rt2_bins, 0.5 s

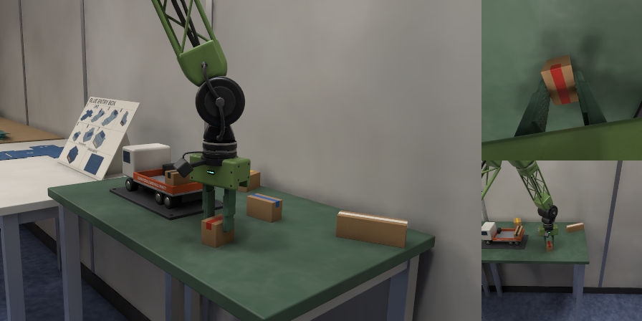R 758 -192 28, 0 0 -100, -59 81 0, 36. Base. Camera 563 -960 313, 29 94 -19, 96 -29 3

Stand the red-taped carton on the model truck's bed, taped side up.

0 127 133 151 128 128 100 192 128 128 128
